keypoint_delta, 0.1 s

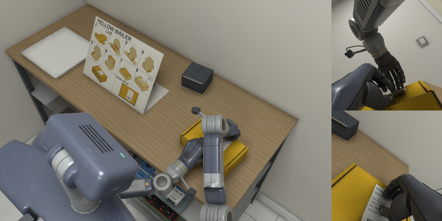R 225 1054 712, -2 100 0, 72 2 69, 21, tips 15 28 124, 21 63 125, 4 64 124, -13 67 122, -27 68 109. L 173 1041 653, 71 46 53, -25 87 -43, 8, tips 15 -30 125, 21 -52 124, 4 -55 124, -13 -53 122, -28 -53 109. Base. Camera 2011, 0 78 63, 100 0 0

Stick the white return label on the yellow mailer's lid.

R500513501495498492501500498t500504500i501506502m500504502l500500500 L493495493498510495504488506t501504499i500490501m500493500r501491500l500490500 B500500500
